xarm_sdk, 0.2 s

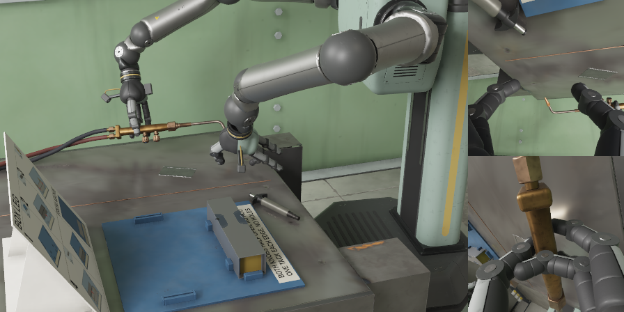R 682 -248 525, -7 57 -82, -25 -81 -54, 0, tips 0 -16 147, 23 12 146, 0 -20 106, -23 17 148. L 448 98 573, -5 -59 -81, 99 -15 5, 60, tips 0 39 145, 23 -103 129, 0 -38 146, -23 -102 129. Base. Camera 697 1677 1330, -14 -90 -42, -99 16 -1
right.set_servo_cartesian([681.6, -247.7, 525.3, -146.8, 11.1, -9.8])
right.set_gripper_position(0)
right.move_thumb(0.0, -15.8, 147.2)
right.move_index(23.0, 11.9, 145.8)
right.move_middle(0.0, -20.0, 105.7)
right.move_ring(-23.0, 16.6, 147.7)
left.set_servo_cartesian([448.4, 98.4, 572.8, 176.3, 35.9, 79.2])
left.set_gripper_position(401)
left.move_thumb(0.0, 39.4, 145.0)
left.move_index(23.0, -102.6, 129.0)
left.move_middle(0.0, -37.9, 146.4)
left.move_ring(-23.0, -102.3, 129.4)
base.move(0.0, 0.0, 0.0)

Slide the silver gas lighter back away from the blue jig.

right.set_servo_cartesian([681.4, -247.7, 527.1, -146.8, 11.3, -9.9])
right.move_thumb(0.0, 5.3, 138.3)
right.move_index(23.0, 2.5, 142.1)
right.move_middle(0.0, -26.7, 105.2)
right.move_ring(-23.0, 2.0, 140.9)
left.set_servo_cartesian([429.8, 112.3, 563.3, 180.8, 27.5, 91.6])
left.set_gripper_position(404)
left.move_thumb(0.0, 39.7, 145.2)
left.move_index(23.0, -103.1, 129.4)
left.move_middle(0.0, -38.2, 147.1)
left.move_ring(-23.0, -102.3, 129.7)
